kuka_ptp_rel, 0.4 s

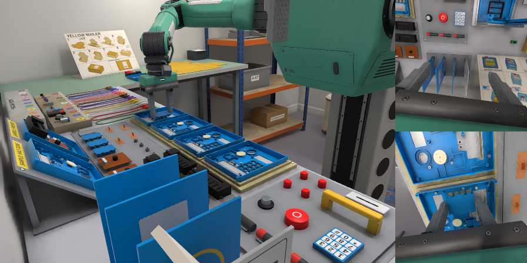R joints 96 65 -109 125 -96 77 -37, 457 -305 34, 0 0 -100, 99 11 0, 50. L joints 115 61 -94 101 -74 105 -138, 545 365 293, 0 0 -100, 0 100 0, 110. Torso joints 563. Camera 755 533 307, -42 -83 -37, -88 47 -5

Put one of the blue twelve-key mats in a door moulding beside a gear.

R: PTP_REL {A1 -0.78, A2 -0.06, A3 -0.25, A4 0.07, A5 -0.87, A6 -0.60, A7 0.31}
R: GRIP(39.8)
